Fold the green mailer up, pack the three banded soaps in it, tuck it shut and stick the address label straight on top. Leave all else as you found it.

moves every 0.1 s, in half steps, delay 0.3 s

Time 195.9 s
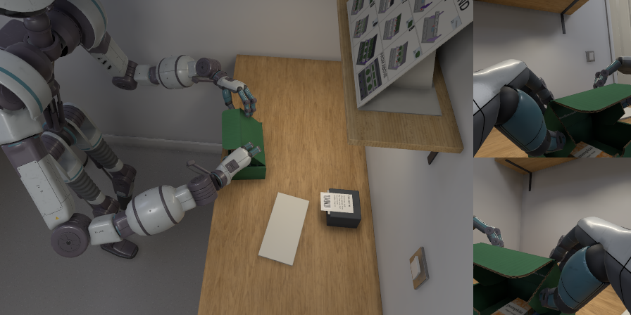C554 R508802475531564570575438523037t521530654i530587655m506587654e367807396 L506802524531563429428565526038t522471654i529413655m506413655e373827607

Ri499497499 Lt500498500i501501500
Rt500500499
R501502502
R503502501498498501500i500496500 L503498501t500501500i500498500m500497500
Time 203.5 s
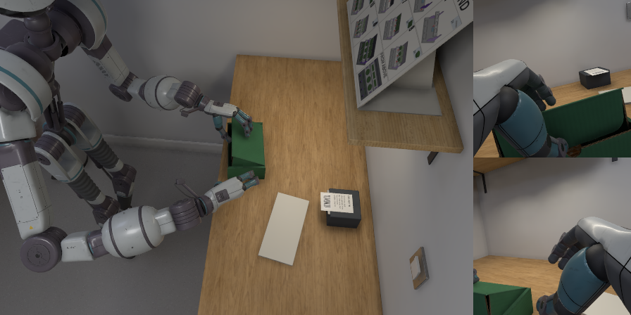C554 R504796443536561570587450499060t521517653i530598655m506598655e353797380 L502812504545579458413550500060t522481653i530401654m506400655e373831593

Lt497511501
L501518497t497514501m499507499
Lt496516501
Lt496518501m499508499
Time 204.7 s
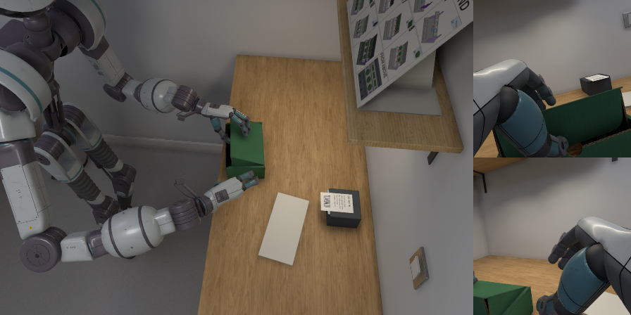C554 R504796443536561570587450499060t521517653i530598655m506598655e353797380 L501813504551575458418557500059t523480653i530401654m506401654e367831593

L503514498503498512500t493527497i500494500m500498500
L503508498505498525500t493531496i500491500m500492501e542496496
L502500496505498532500t493532495i500490500m499489501e556494493
L502494499505496532500t494526494m499489500
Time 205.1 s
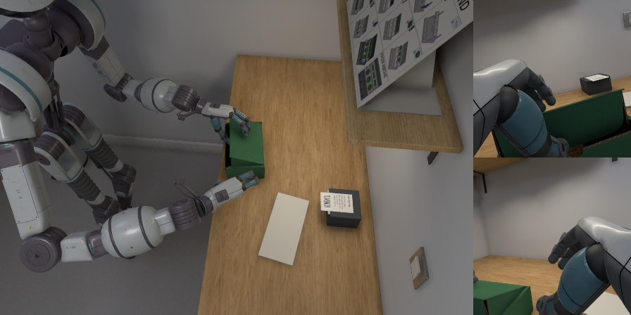C554 R504796443536561570587450499060t521517653i530598655m506598655e353797380 L501812504551575458417556500060t523482653i530401654m506403653e368831593

L502486499505496532500t497516496m500493500
L499482498506498531500t499504498m500498500
L498486497509498532500t501497500
L497494495514496531500t502492501e571486470
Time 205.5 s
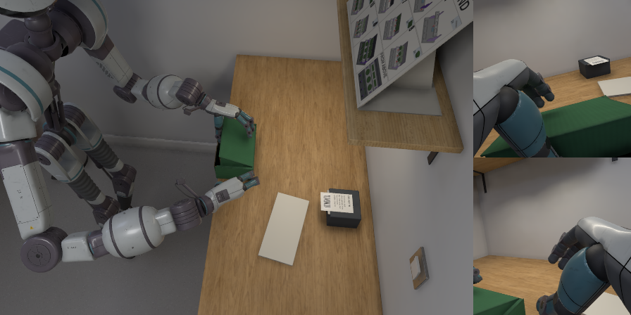C554 R505796443536561570587450499060t521517653i530598655m506598655e353797380 L501812504533586461406535499105t517514649i530389654m505389654e378831591

L497500495518496531500t503487502
L494506494523498528500t504487502
L494510494525498527500
L496514493525500523500t503492503i500504500m500503500
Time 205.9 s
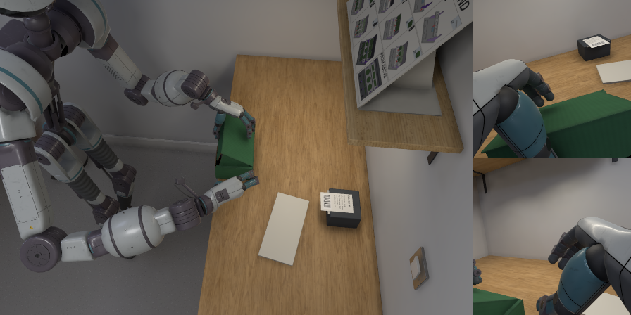C554 R504795443536561570587450499060t521517653i530598655m506598655e353797380 L500810503513594468401514499103t517512649i530389654m505389654e392829585

L497522495523500519500t502491503i500505500
L498526497518500515500t502490503m500507501
L499532498t501490502i500503500
L498536501t501489501i500504500
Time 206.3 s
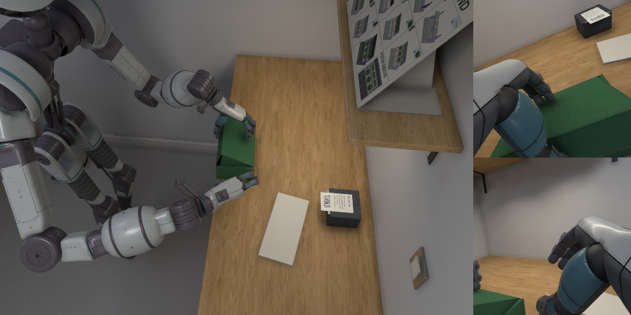C554 R504795443536561570587450499060t521517653i530598655m506598655e353797380 L498810503498599484400498499095t520503652i530391654m506384653e406825578

L498538501m499509501
Lt501488501i499505500
Lt501487502i499506501m499510502
Lt501486502i499507501m499511502
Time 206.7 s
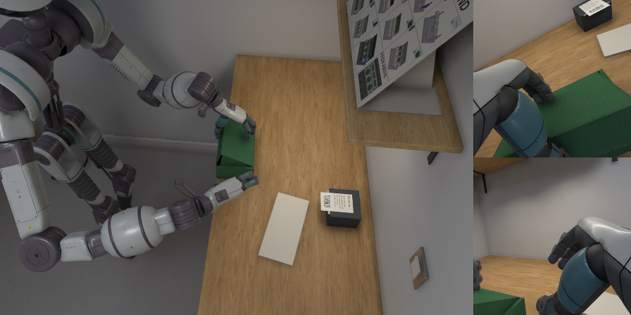C554 R504796443536561570587450499060t521517653i530598655m506598655e353797380 L498810502497599490400497499093t520501653i530392654m507383653e410823577

Lt501485502
Lt501484501i499508500
L503536501t501483501i499509500m499512501
L504530500t502483501
L504524500t502482501i500510500m499512501
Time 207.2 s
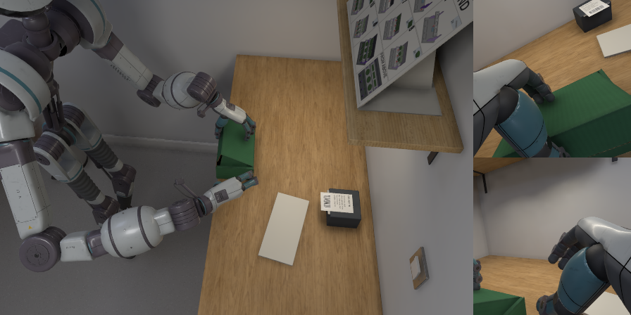C554 R504796443536561570587450499060t521517653i530598655m506598655e353797380 L498810502498599490400498499092t520500653i530392655m507383653e409823577

L507518500t502481501m499512501
L505510501t501483500i500510500m499512501
L504510500t501482500i500510500
L504510500t501482500i499510500
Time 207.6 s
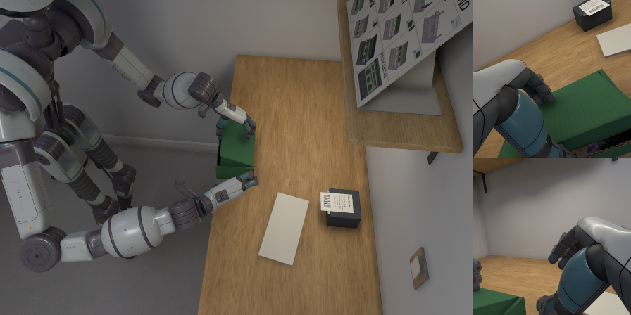C554 R504796443536561570587450499060t521517653i530598655m506598655e353797380 L498811502497599490400497499084t521495654i530395655m507386653e410823577

Lt501482500m500512500
Lt502481499i500510499
hold
Lt502480499i500510499m500512499
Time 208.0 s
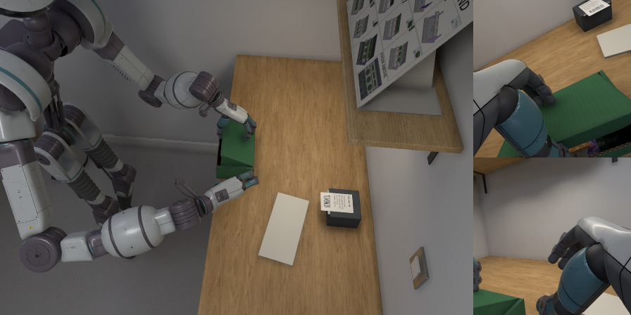C554 R504795443536561570586450499060t521517653i530598655m506598655e353797380 L499810502496599490400496499079t521492654i530398655m506388654e411823576

Li499511499
hold
Lt501486500i499508500m500510500
L503520501t501488500i500506500m500509500
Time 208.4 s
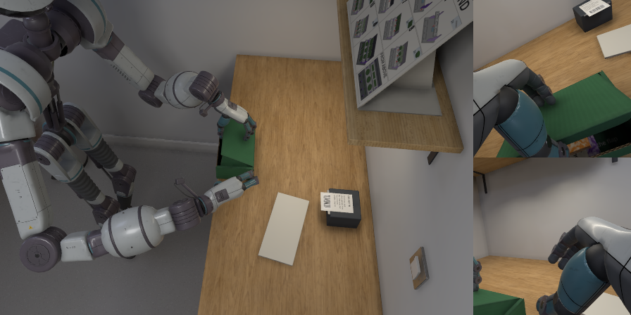C554 R504795443536561570586450499060t521517653i530598655m506598655e353797380 L499809502496599490400496499074t521488653i530399655m506388654e411822576

L503524501t501498501i500497500m500503500
L501528502t500510500i500486500m500495500
L498532501t500514500i500483500m500492501
L498532501t501511499i500484499m499491501
L498530501t501506499i500493499m499493502
